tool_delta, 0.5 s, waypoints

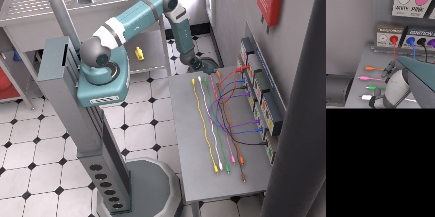R 61 1256 1292, -15 82 55, 93 31 -21, 20, tips 17 23 107, 17 71 108, 6 44 74. Camera 1359, -10 76 64, 99 13 0

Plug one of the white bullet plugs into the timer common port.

R493494532499465445499t500500500i500500500m500500500
